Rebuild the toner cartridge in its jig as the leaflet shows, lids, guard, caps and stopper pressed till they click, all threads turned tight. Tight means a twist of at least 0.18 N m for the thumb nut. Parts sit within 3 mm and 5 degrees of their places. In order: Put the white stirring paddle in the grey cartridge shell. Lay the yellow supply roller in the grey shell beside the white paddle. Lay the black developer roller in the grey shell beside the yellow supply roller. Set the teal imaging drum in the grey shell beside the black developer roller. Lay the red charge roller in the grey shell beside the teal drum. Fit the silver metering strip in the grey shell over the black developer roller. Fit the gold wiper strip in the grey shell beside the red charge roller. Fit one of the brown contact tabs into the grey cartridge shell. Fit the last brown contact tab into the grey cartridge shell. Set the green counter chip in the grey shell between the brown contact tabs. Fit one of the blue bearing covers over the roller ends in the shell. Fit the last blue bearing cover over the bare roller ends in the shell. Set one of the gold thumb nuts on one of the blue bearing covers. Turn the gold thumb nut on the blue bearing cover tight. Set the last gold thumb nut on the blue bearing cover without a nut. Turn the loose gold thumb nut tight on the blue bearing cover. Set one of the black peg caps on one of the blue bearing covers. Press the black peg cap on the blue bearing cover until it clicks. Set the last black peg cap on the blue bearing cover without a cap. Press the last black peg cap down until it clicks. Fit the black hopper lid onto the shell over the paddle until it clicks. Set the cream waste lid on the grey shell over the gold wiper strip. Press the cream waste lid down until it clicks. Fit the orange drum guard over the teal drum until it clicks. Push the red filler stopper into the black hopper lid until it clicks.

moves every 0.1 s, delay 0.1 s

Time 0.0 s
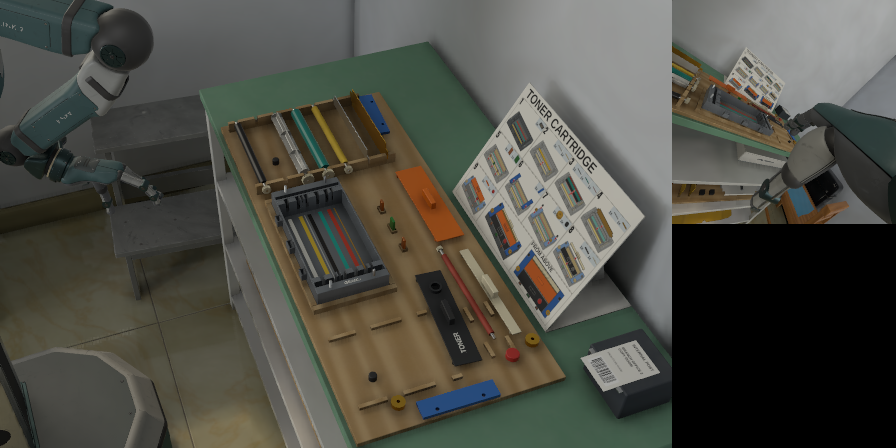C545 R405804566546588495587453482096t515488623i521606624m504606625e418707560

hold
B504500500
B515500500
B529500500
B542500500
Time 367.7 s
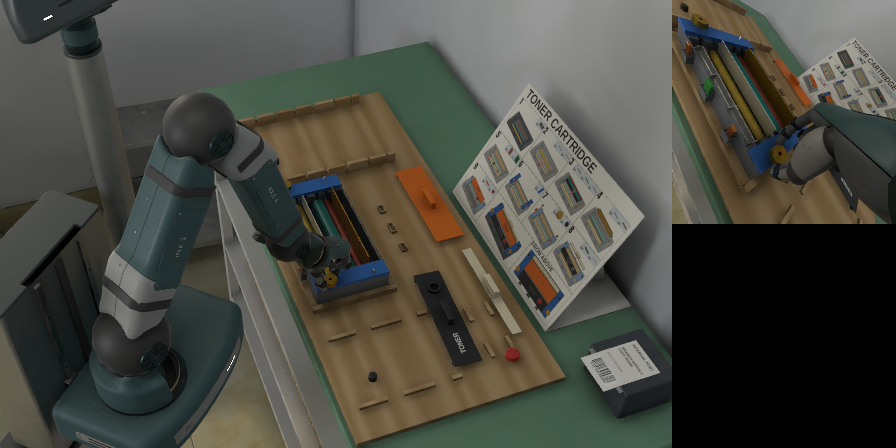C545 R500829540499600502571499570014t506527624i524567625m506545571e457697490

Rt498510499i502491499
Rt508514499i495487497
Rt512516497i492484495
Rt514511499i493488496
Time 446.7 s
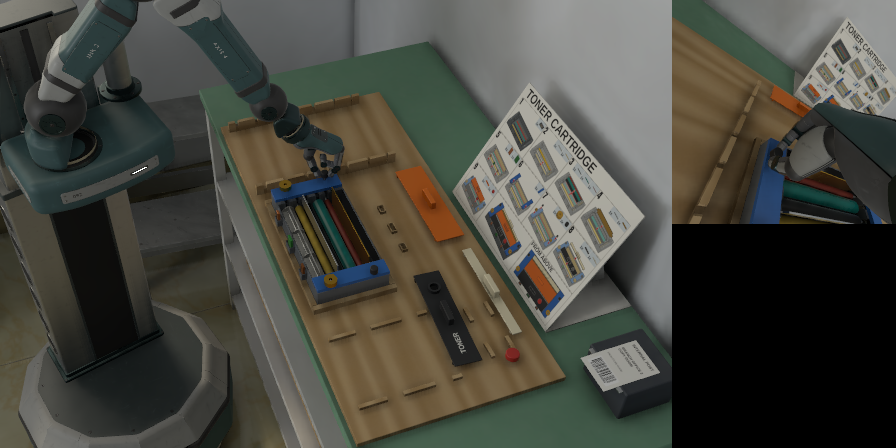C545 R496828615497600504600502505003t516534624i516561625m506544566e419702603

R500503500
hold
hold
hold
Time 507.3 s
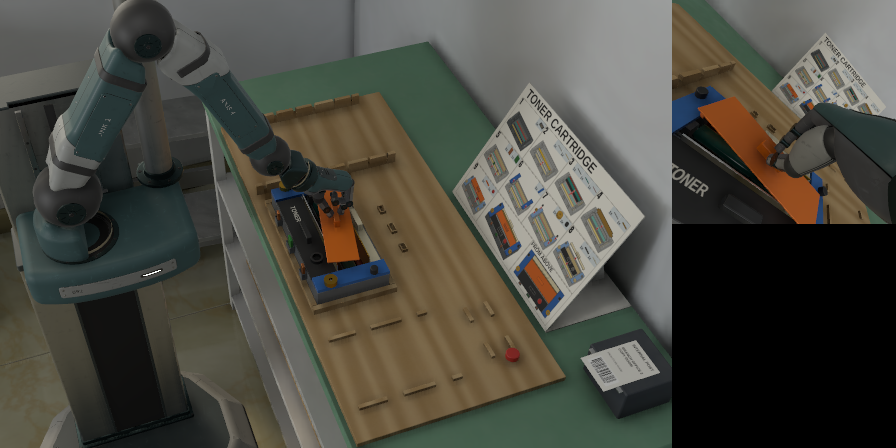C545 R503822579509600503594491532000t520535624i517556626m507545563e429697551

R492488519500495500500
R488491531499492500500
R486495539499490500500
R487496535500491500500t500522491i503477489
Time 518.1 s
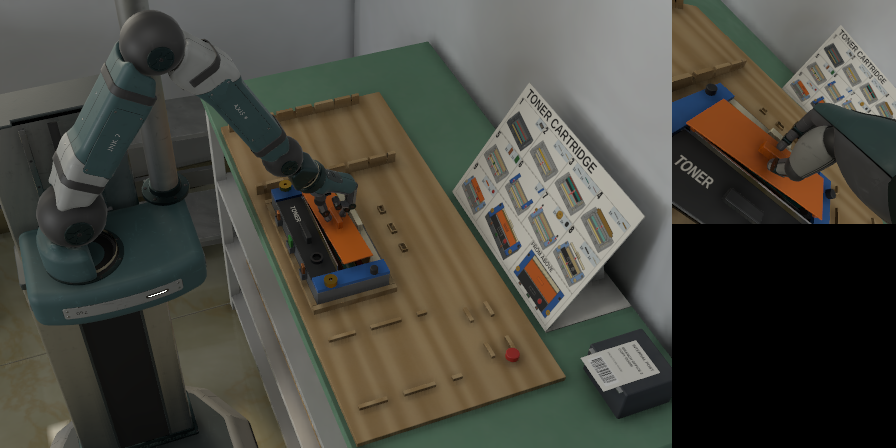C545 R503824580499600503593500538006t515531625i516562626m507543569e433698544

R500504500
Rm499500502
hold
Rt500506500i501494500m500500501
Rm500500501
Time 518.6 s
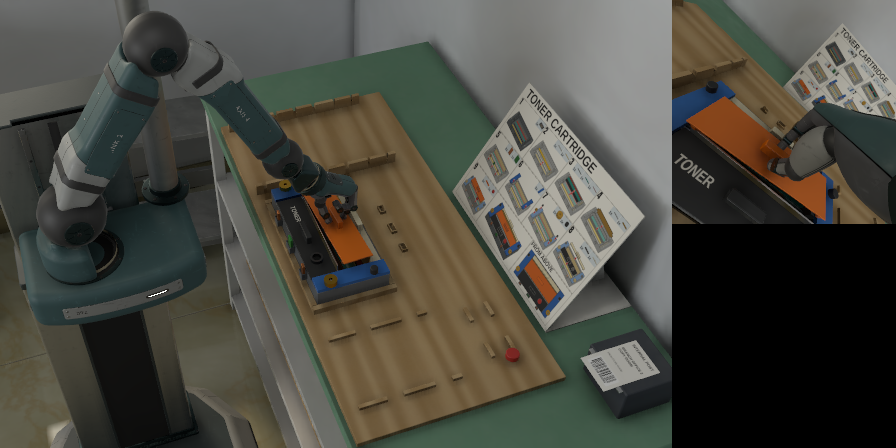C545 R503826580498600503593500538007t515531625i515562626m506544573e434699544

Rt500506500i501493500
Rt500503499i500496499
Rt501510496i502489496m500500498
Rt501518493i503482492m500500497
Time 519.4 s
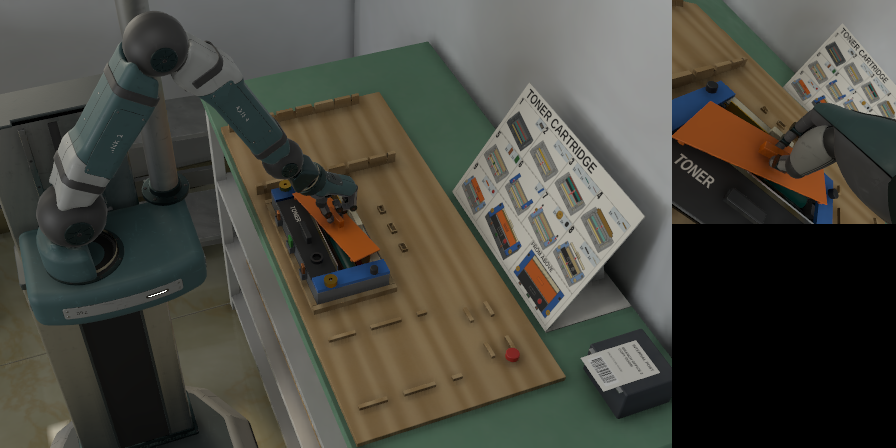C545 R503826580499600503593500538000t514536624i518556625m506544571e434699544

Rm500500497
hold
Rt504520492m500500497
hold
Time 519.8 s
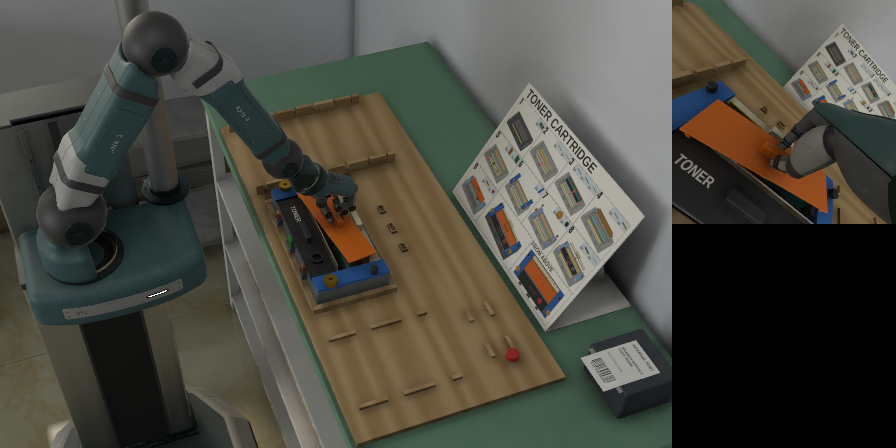C545 R503826580499600503593500538000t514536624i516557625m506544567e434699544

Rt504520493m500500497
hold
hold
Rm500501498
R500498500
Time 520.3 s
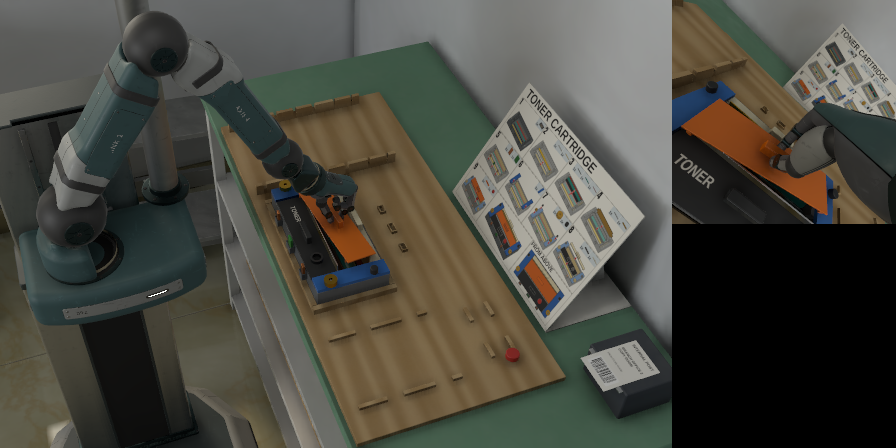C545 R503826580499600503593500538000t515536624i516557625m506544564e434699544

R500496500
R500495500
hold
hold
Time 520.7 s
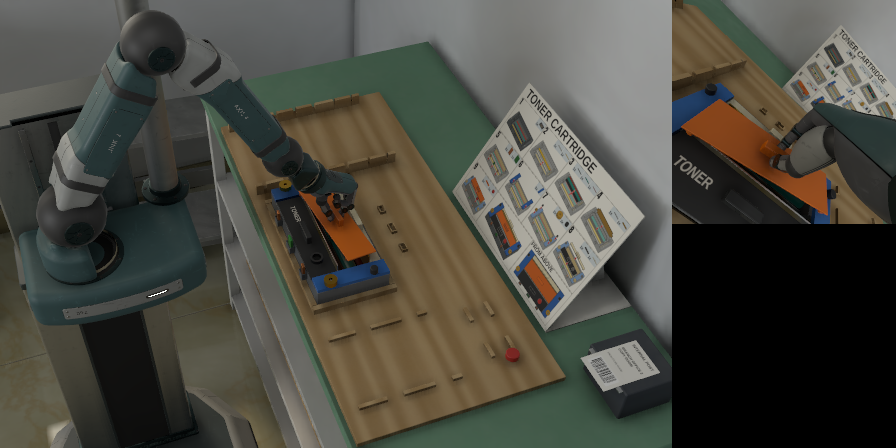C545 R503824580499600503593500538000t515536624i516557625m506545562e433699544

hold
hold
R502496491500502500500
R505493483501505499500
R506491478501506498500
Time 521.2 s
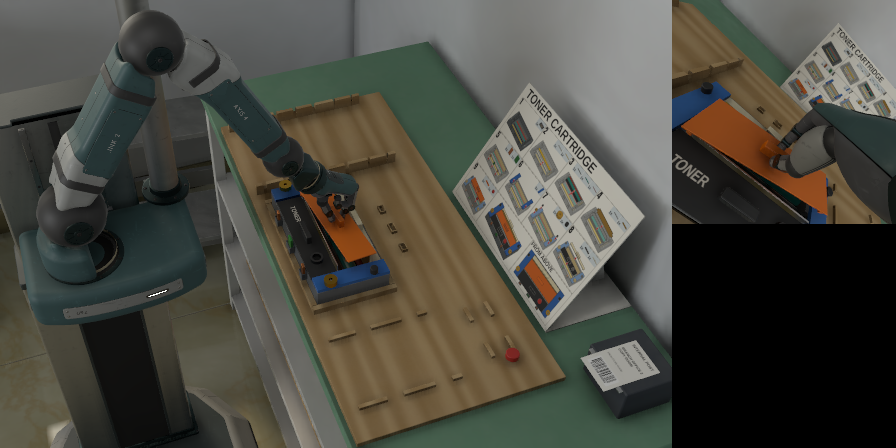C545 R504823577499600503593500535000t515536624i516557625m506545562e433698543

R507491476501506498500
R507492479501506499500
R505494483501505499500
R503497490
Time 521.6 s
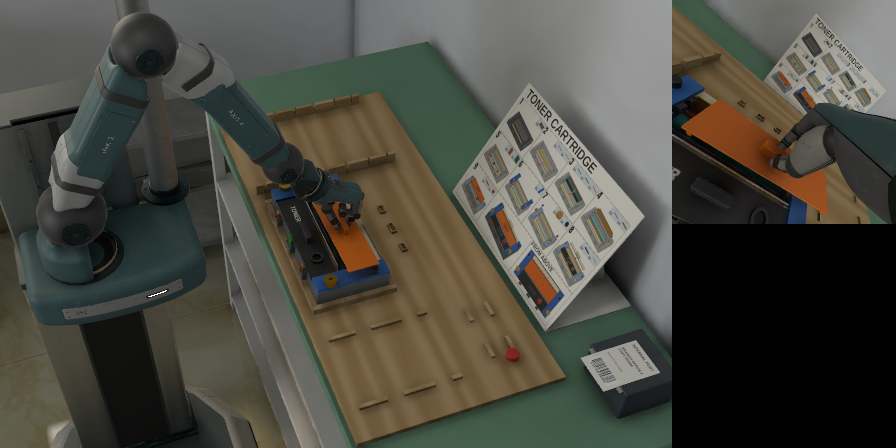C545 R506820569501600505596497527000t515536624i516557625m506545562e431696539

R501499496
hold
hold
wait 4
Rt505520492 B496500500
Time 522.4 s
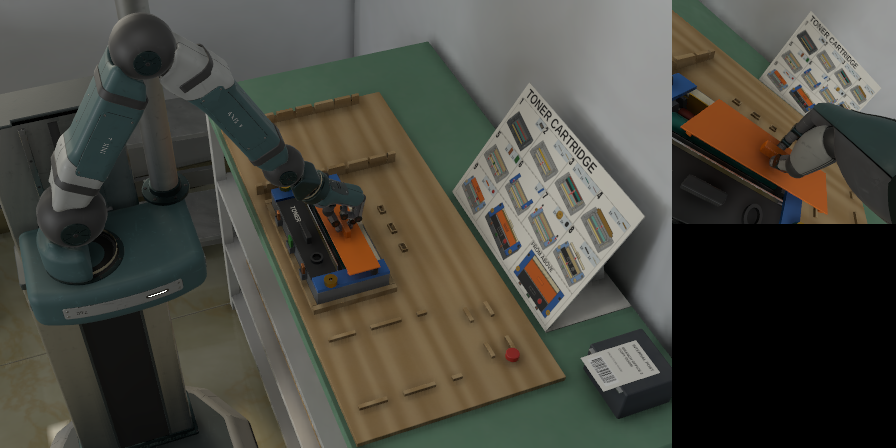C545 R507819567502600505597497526000t515536624i516557625m506545562e431696538

B484500500
B471500500
R499499502499500500500 B465500500
B470500500
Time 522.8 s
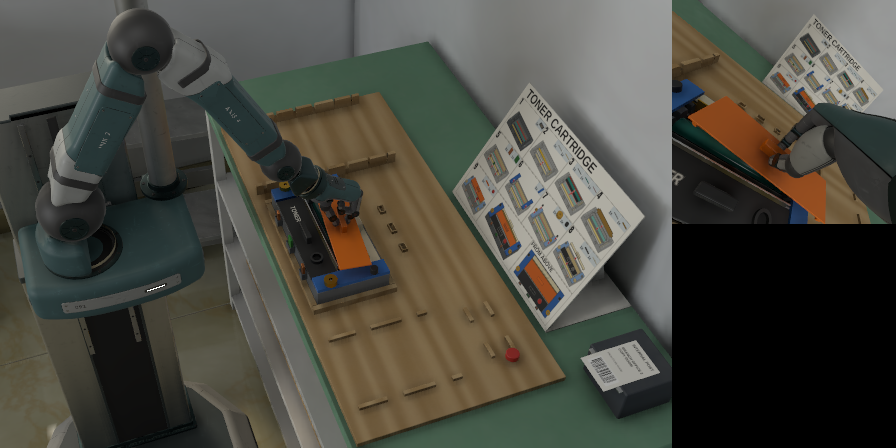C545 R505819573502600505597497526000t517536624i516557626m506545562e429696544

B484500500
Rt501519493
hold
hold
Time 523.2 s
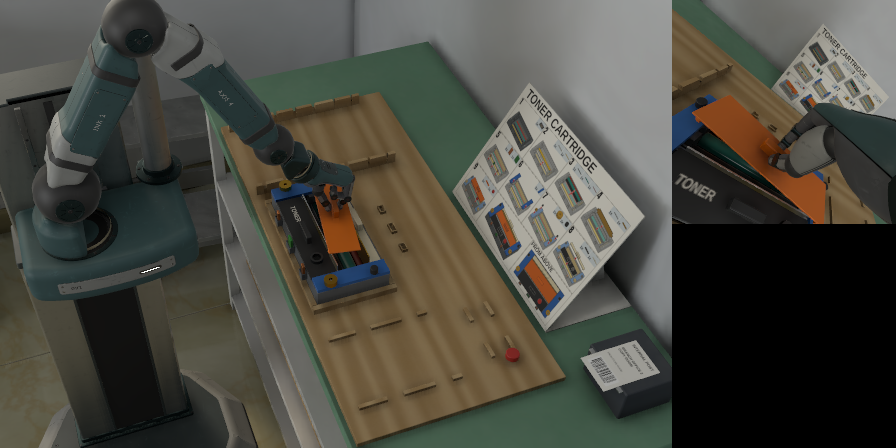C545 R502819581502600504597497526000t517536624i516557626m506545562e426696551

R499500502
hold
hold
hold
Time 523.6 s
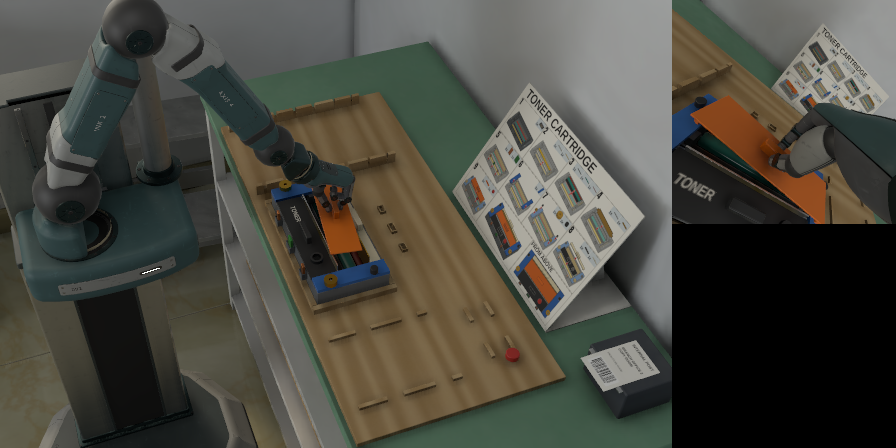C545 R502819580502600505597497526000t517536624i516557626m506545562e426696551

hold
R496500509500498500500
R493499518500495499500
R491499524500493499500
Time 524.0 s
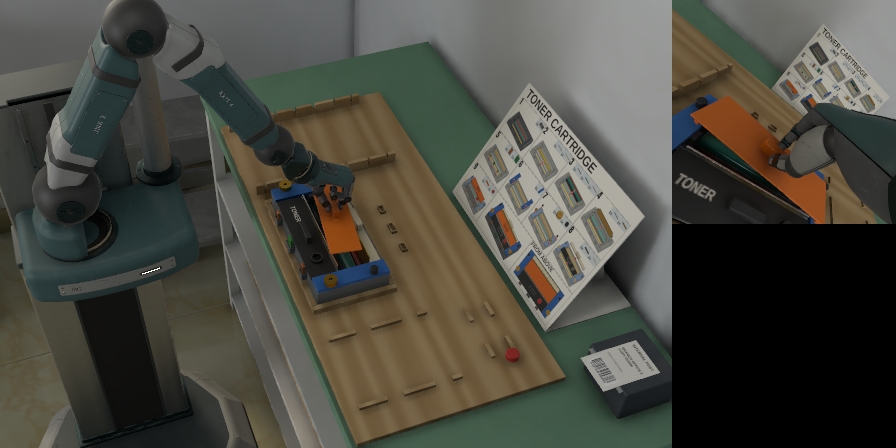C545 R502819581502600505596497526000t517536624i516557626m506545562e426696551

R490499526500493499500
R491500522500494499500
R493500517500495499500
R496499510
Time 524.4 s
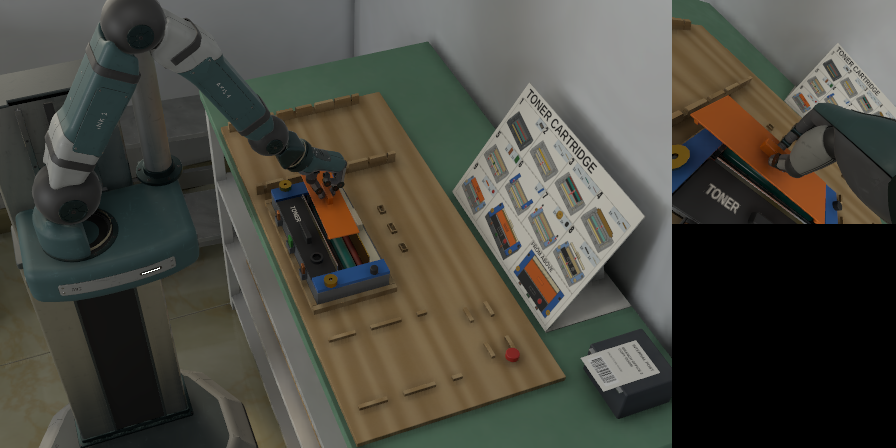C545 R498819591503600504593496536000t517536624i516557626m506545562e425696555

hold
hold
hold
hold
hold
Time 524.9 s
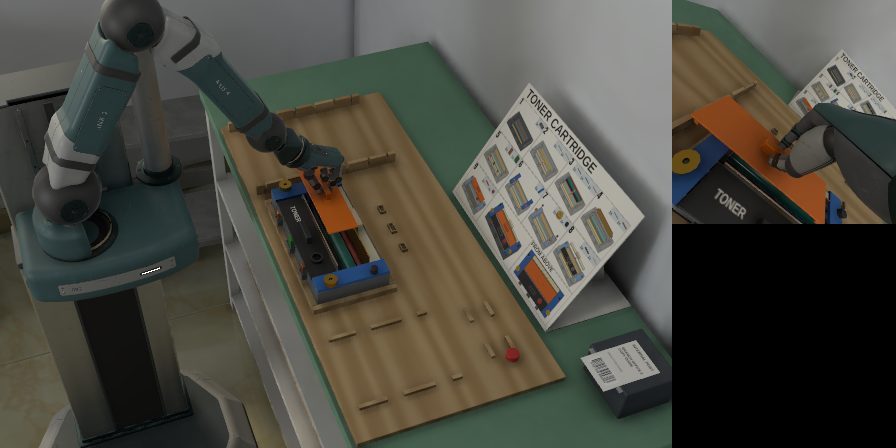C545 R497819594503600505592495539000t517536624i516557626m506545562e424696556

R500500501
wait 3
B504500500
B516500500
B530500500
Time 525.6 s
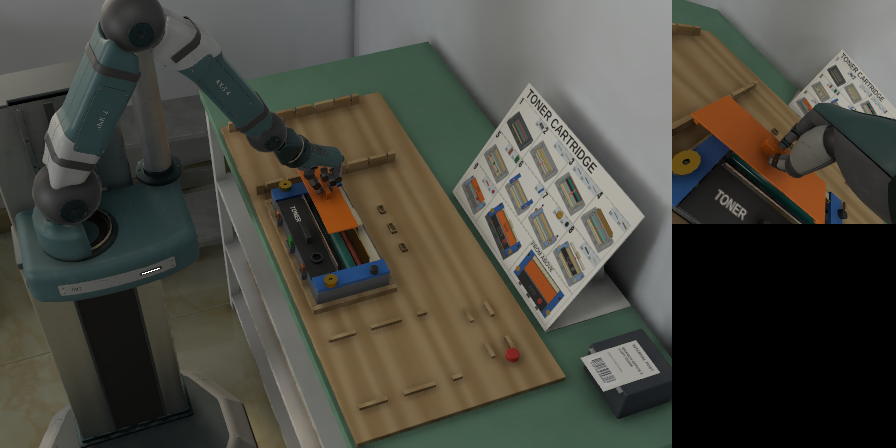C545 R497819594503600504592495539000t517536624i516557626m506545562e425696555

Rt500519493i503480492 B536500500
B530500499
B515500500
hold
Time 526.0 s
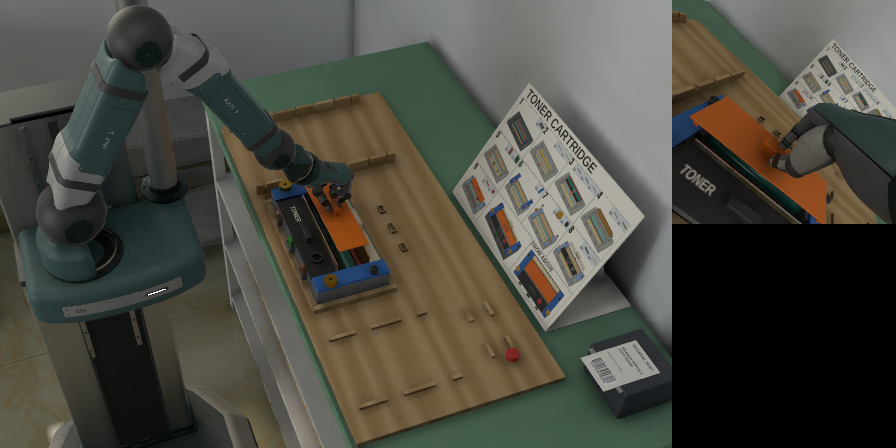C545 R501819582503600505592495538000t516536624i516557626m506545562e429696543

hold
hold
hold
hold
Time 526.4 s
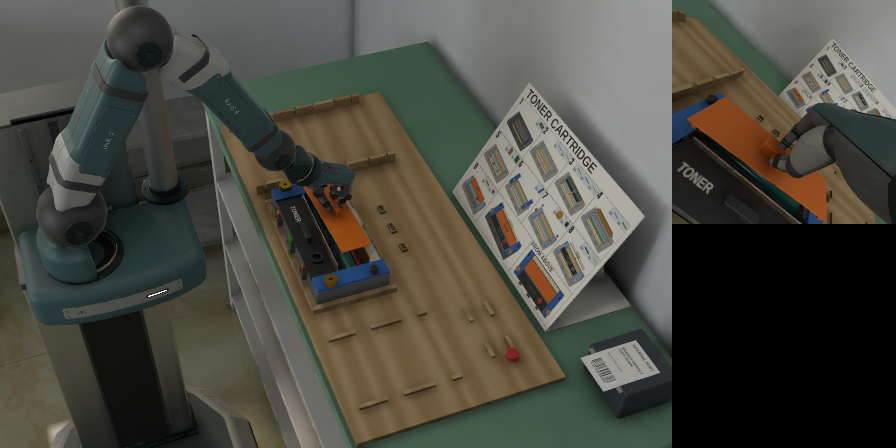C545 R502819581503600505592495539000t515536624i516557626m506545562e429696542

hold
R501507497502503500500
R501513495503505501500
R501513497502504501500
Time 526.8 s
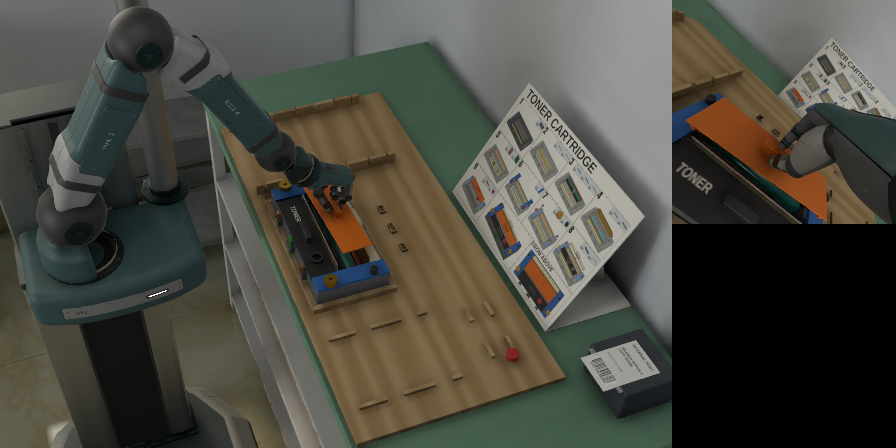C545 R502820580503600506593495537000t515536624i516557626m506545562e430696543

R500509499501502500500
R500504499
hold
hold
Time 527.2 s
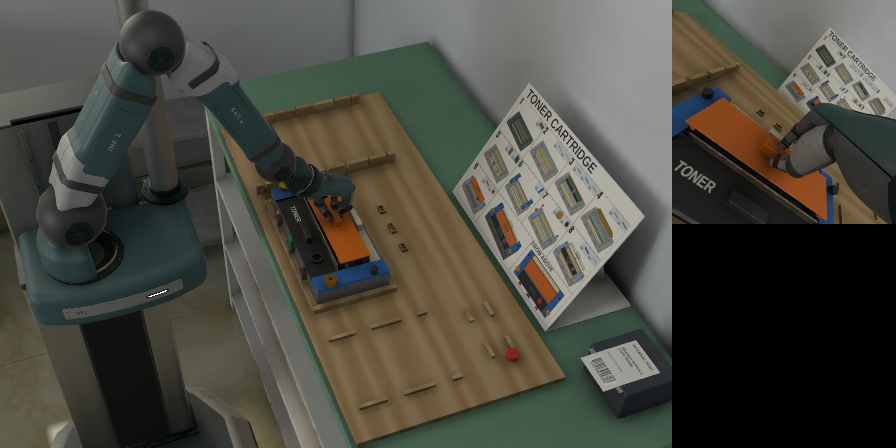C545 R502825580503600508594495533000t515536624i516557626m506545562e433698544

hold
R500499500500501500500
R501499499501502501500
hold
hold
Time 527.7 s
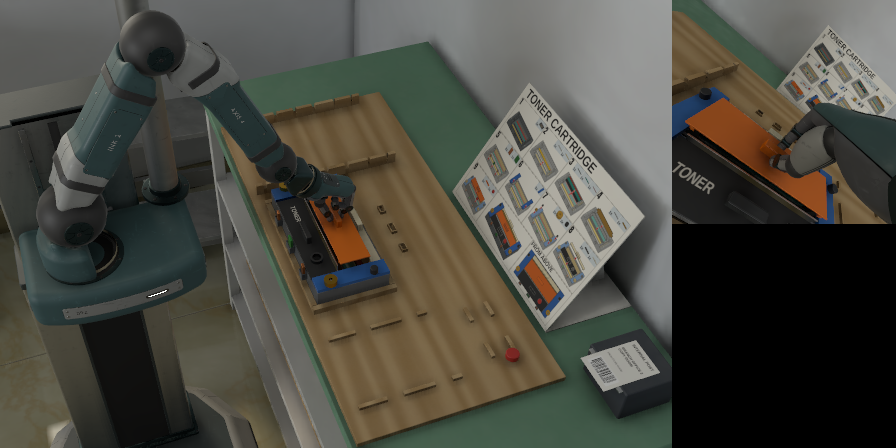C545 R503824579502600509595495532000t515536624i516557626m506545562e433698543

hold
R499501500
R499503500
R499505500
R500505500
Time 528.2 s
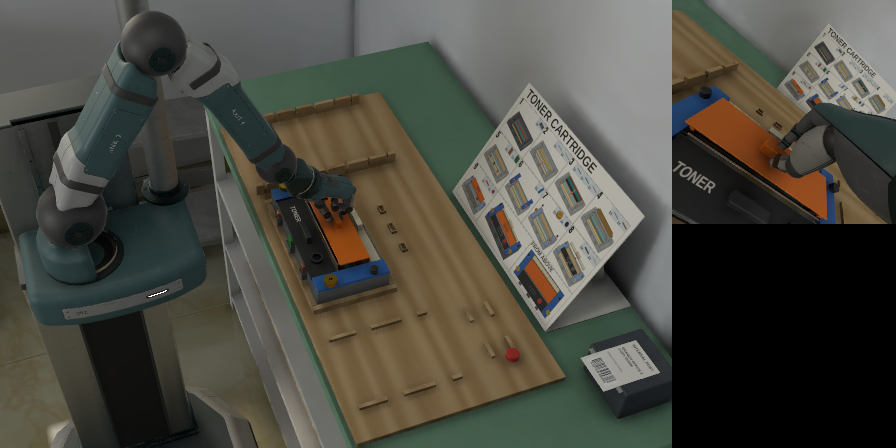C545 R502825579502600509595495532000t515536624i516557626m506545562e434699544

R500505500
R500505500
R500505500
R500505500
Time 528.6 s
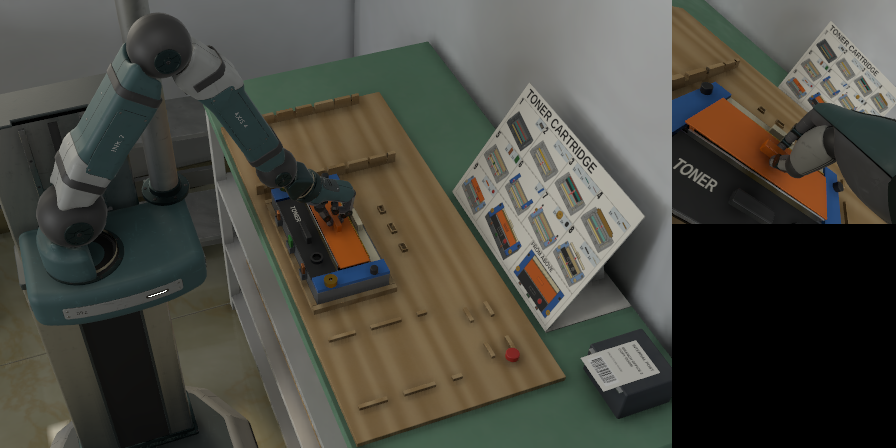C545 R502828579502600509595495532000t515536624i516557626m506545562e436700544

R500505499
R500505499
R500504500
hold
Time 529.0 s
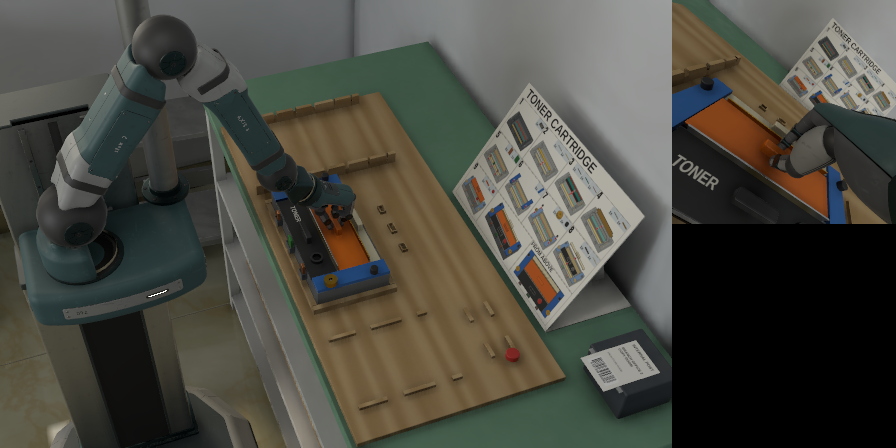C545 R502830579502600509595495532000t515536624i516557626m506545562e437701545

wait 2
R500502500
R500504500
R499506500
R499507500500500500500
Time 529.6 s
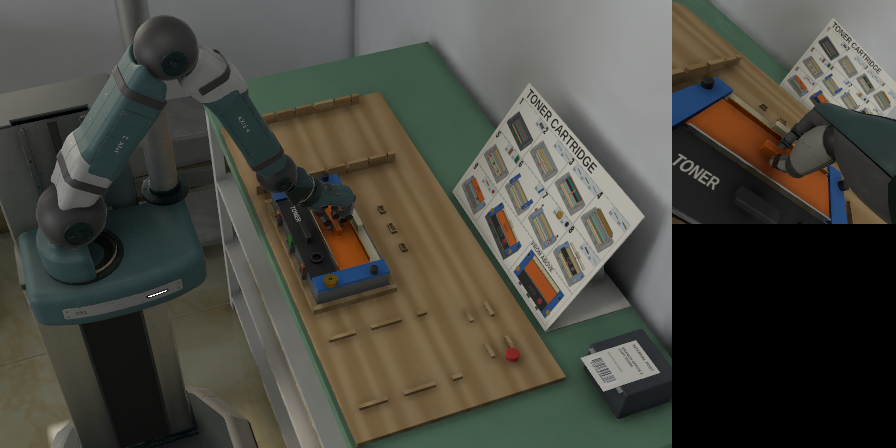C545 R502831579502600509595495532000t515536624i516557626m506545562e438702545

R500509500
R500510500t503519493
R500511500
R500510500
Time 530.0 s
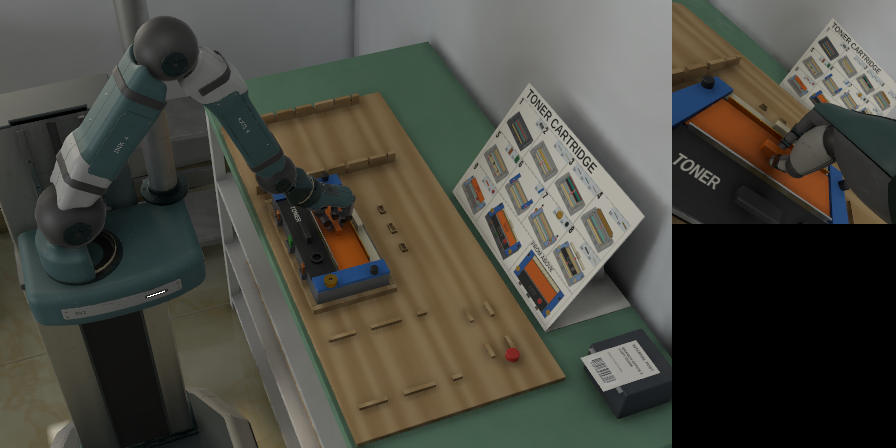C545 R502831579503600509595495532000t515536624i516557626m506545562e438702546

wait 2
R500504500
R500500500t501515495i502485494
R500499500t501505498i501495498
Rt500499500i500501500
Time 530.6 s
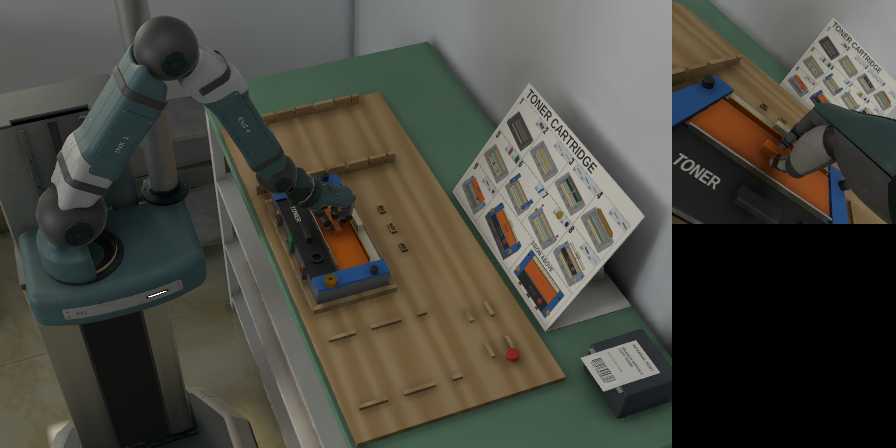C545 R502831579502600509595495532000t515536624i516557626m506545562e438702545

Rt500497500i500503500
Rt500496500i499504500
hold
Ri499503500m500500502
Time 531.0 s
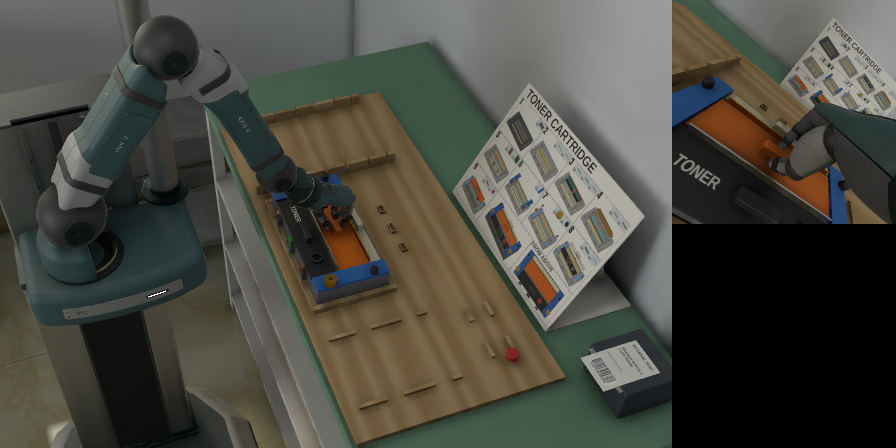C545 R502831579502600509595495532005t515533624i516560626m506545562e438702545

Ri500502500
Ri500501500m500499507
Rm500497506
Rm500499507
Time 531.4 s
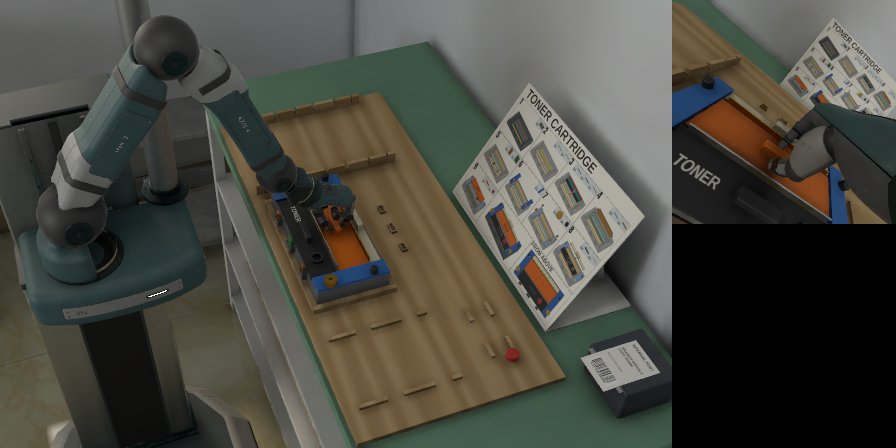C545 R502831579502600509595495532007t515531624i515563626m506544567e438702545

Rm500500505
Rm500501504
hold
hold
R500495500
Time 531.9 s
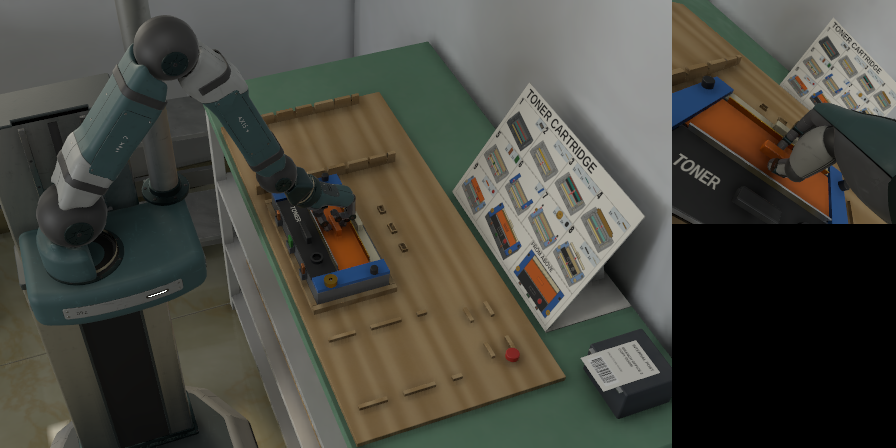C545 R502831579502600509595495532007t515531624i515563626m507543574e438702545

R500488499t500494500i500505500
R502480497500501500500t500491500i500508500
R507475494500502500500
R520480483499505500500
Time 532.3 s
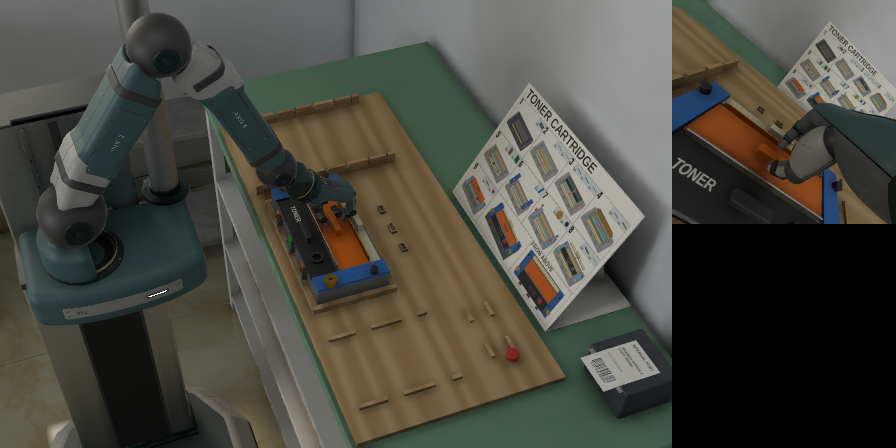C545 R502827579502600509595495532011t515528624i515566626m506544574e435699544

R532488471499507500500
R539497465499509500500
R541503463499509500500
R541505462498508500500
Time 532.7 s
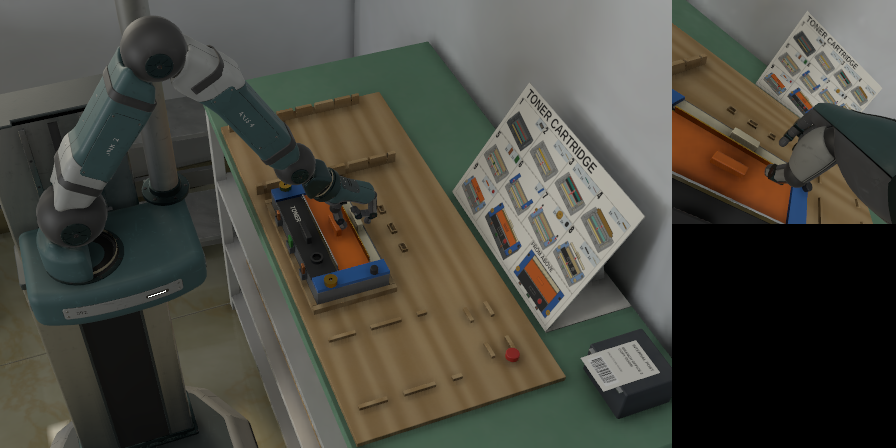C545 R515820569503600508597496522020t515522624i515571626m506544574e436699539

R541505462498508500500
R541506461499507500500
R541506461498507500500
R541506461499507500500
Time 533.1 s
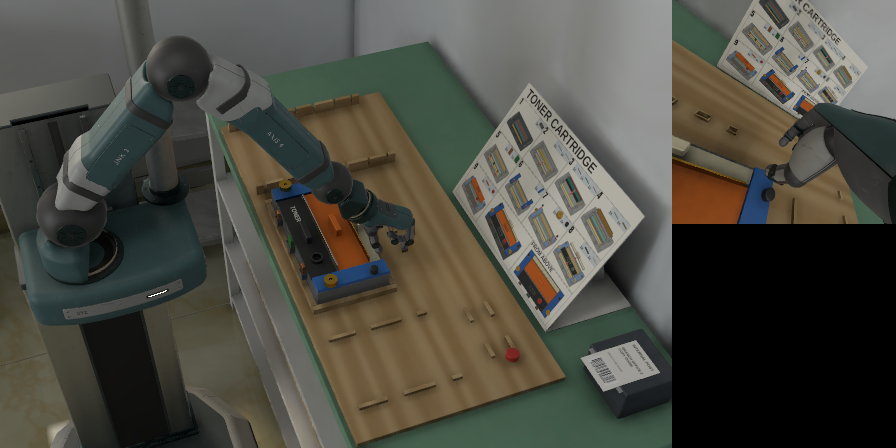C545 R532822553503600505599497510020t515522624i515571626m506544574e445705534

R541506462499506500500
R540506462498506500500
R540506462499505500500
R541506462499505500500
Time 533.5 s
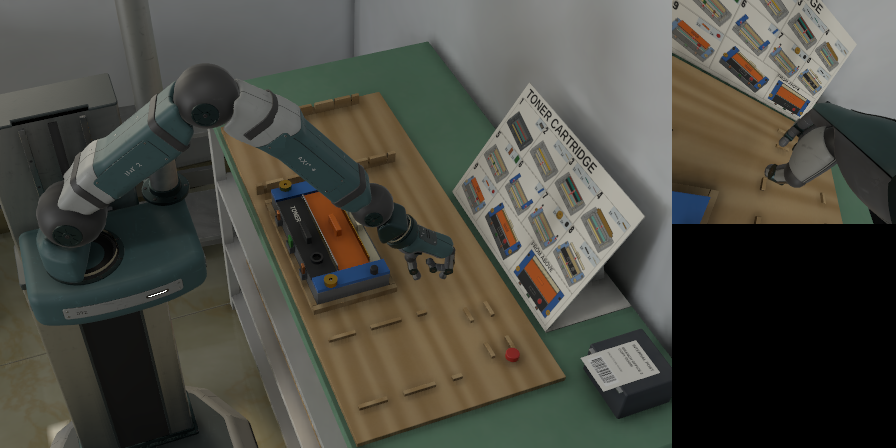C545 R550825538502600503600498501020t515522624i515571626m506544574e455714528

R540506462499505500500
R540506462499504500500
R540506463498504500500
R538506465499503500500
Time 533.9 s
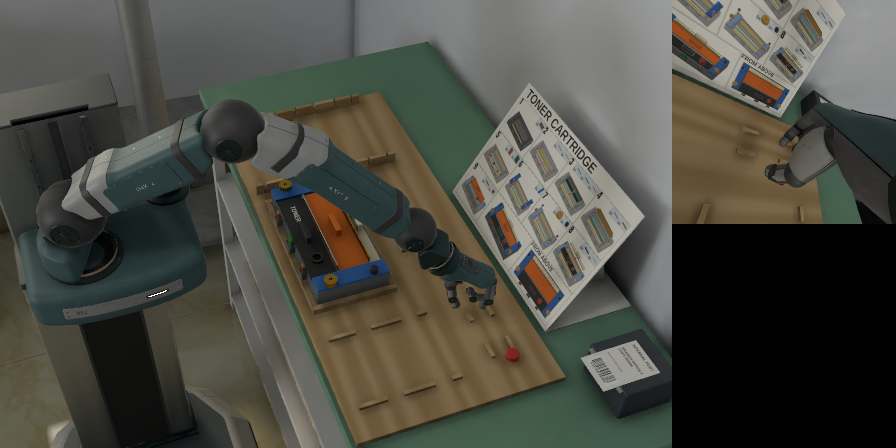C545 R567828522501600502600500494020t515522624i515571626m506544574e465726522

R535505468499503499500
R527503474499502499500
R519502482
R510501491500501499500
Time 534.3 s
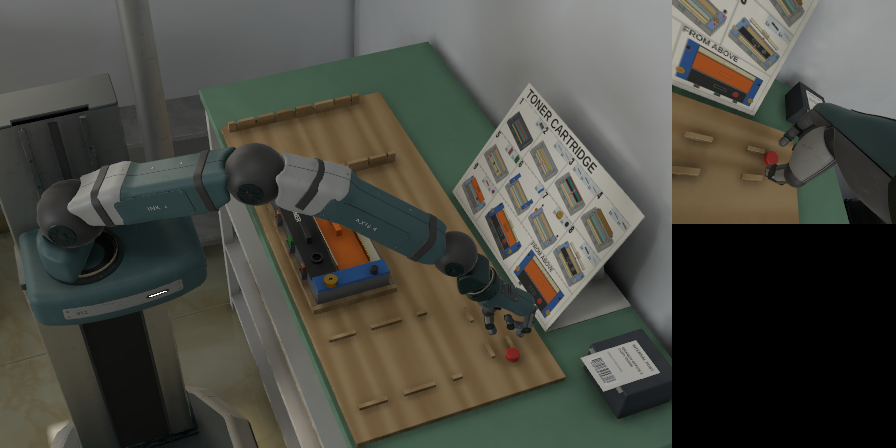C545 R582830509500600500599500489020t515522624i515571626m506544574e472743516

R503501497
R500500499
hold
hold
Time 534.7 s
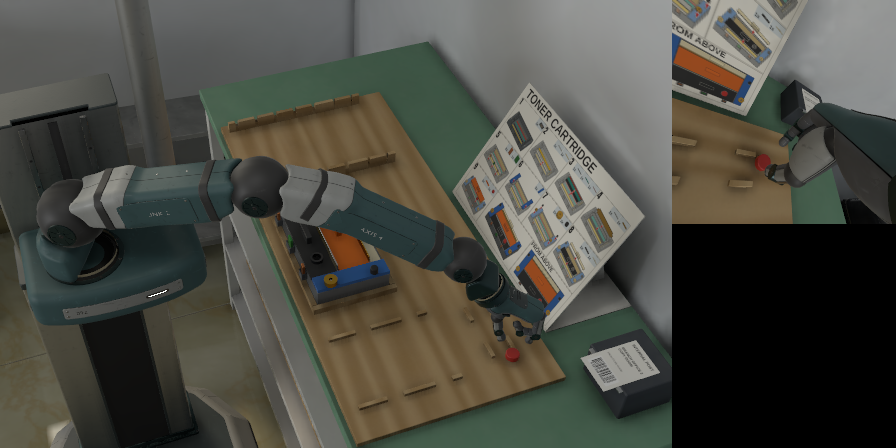C545 R585830506500600500599500488020t515522624i515571626m506544574e473747515

hold
R500513500
R501525499500499501500
R501525499
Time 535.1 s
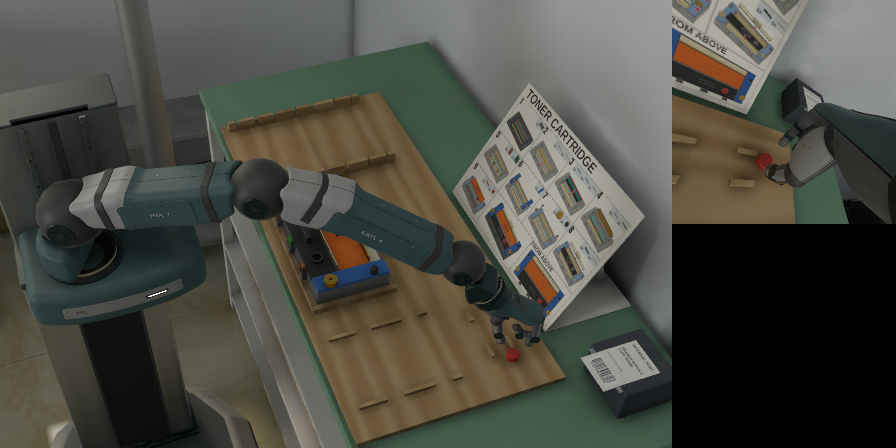C545 R585834506500600500599500488020t515522624i515571626m506544574e473748515

R500517499500500500500t500506500i500494499
R499511500t500511500
R500507500t500507500i500495500
R500504500t500504500i500496500
